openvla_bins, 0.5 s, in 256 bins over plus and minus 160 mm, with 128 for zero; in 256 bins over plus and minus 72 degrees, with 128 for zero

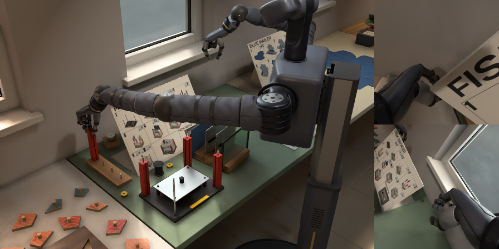R 118 -307 1880, 1 85 53, -98 -9 16, 22, tips 15 28 125, 24 65 125, 6 66 126, -10 40 66, -22 39 60. L -386 24 1679, -11 90 41, 70 37 -62, 19, tips 15 -29 124, 24 -62 126, 6 -63 125, -10 -40 59, -21 -40 53. Base. Camera 1062, -1 -85 -53

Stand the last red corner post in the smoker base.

128 128 128 128 128 128 59 128 128 128 128 128 128 128 128 128 128 128 128 128 128 128 133 82 95 128 123 125 11 128 128 128 128 128 128 128 128 128 127 127 127 128 127 127 128 128 128
